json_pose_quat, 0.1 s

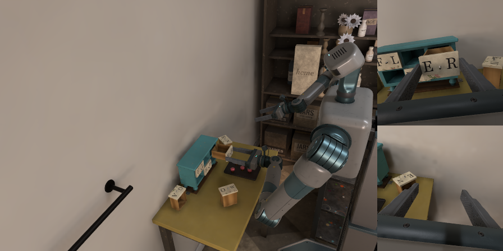R 512 -430 228, 90 0 -44, 0 -100 0, 98. L 573 -90 150, 100 0 -2, 0 -100 0, 87. Base. Camera 54 1116 1199, 46 -71 -53, -87 -48 -11
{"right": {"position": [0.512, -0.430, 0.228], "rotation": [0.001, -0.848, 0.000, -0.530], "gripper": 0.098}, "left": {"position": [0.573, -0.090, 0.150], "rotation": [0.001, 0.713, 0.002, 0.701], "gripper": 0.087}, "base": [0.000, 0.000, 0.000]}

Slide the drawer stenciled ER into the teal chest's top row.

{"left": {"position": [0.580, -0.091, 0.151], "rotation": [-0.002, 0.707, 0.001, 0.708], "gripper": 0.077}}
